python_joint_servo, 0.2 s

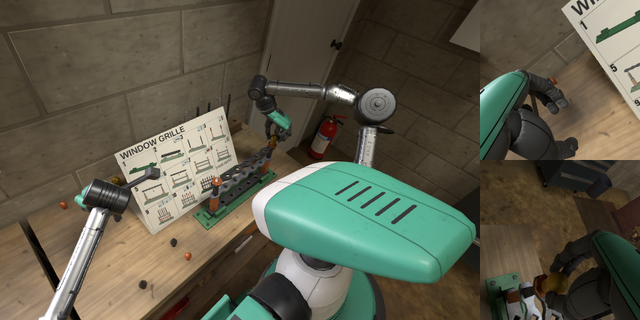R joints -11 144 27 98 126 -112 160, 439 -336 228, -1 2 -100, -70 -71 -1, 22, tips 15 29 124, 24 65 126, 6 66 125, -10 42 57, -22 41 52. L joints 127 69 -90 119 79 -79 50, 523 235 213, 1 -2 -100, -100 1 -1, 39, tips 15 -20 124, 24 -74 126, 7 -74 125, -10 -40 66, -21 -39 59. Torso joints 157. Base. Camera 98 322 815, 41 -57 -71, -71 -69 15
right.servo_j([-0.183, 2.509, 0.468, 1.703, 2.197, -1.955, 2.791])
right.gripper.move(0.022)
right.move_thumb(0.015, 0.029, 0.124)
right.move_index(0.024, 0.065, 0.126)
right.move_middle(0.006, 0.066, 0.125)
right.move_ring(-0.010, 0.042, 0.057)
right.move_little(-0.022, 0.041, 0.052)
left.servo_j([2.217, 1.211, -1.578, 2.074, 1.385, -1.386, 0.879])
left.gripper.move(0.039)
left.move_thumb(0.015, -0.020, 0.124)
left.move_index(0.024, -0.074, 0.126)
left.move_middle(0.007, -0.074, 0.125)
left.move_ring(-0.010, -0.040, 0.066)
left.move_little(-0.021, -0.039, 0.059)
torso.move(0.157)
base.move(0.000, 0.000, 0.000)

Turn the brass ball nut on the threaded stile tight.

right.servo_j([-0.182, 2.508, 0.468, 1.703, 2.197, -1.958, 2.788])
right.gripper.move(0.007)
right.move_thumb(0.016, 0.039, 0.122)
right.move_index(0.023, 0.060, 0.124)
right.move_middle(0.006, 0.060, 0.123)
right.move_ring(-0.011, 0.043, 0.056)
right.move_little(-0.022, 0.042, 0.051)
left.servo_j([2.216, 1.213, -1.578, 2.075, 1.386, -1.386, 0.879])
left.move_ring(-0.010, -0.041, 0.065)
left.move_little(-0.021, -0.038, 0.059)
